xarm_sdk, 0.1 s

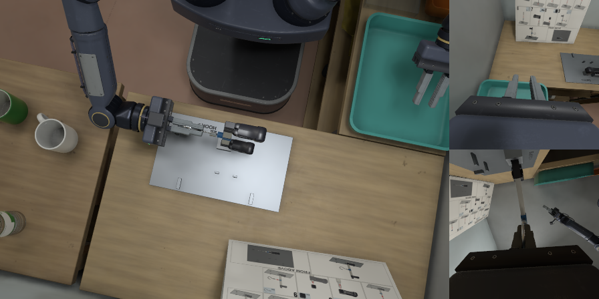R 511 -54 164, 1 100 0, -100 1 5, 3. L 353 431 237, 77 0 -64, -1 -100 -1, 24. Base. Camera 658 45 1104, -12 -3 -99, -21 98 0
right.set_servo_cartesian([510.7, -54.0, 163.6, 95.0, 86.9, -175.4])
right.set_gripper_position(26)
left.set_servo_cartesian([352.9, 430.5, 236.8, -179.5, -50.0, -0.7])
left.set_gripper_position(188)
base.move(0.0, 0.0, 0.0)

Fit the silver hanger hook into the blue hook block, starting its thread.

right.set_servo_cartesian([510.5, -53.1, 163.8, 89.7, 67.3, -180.6])
right.set_gripper_position(2)
left.set_servo_cartesian([353.0, 430.4, 236.8, -179.6, -50.0, -0.7])
base.move(0.0, 0.1, 0.0)
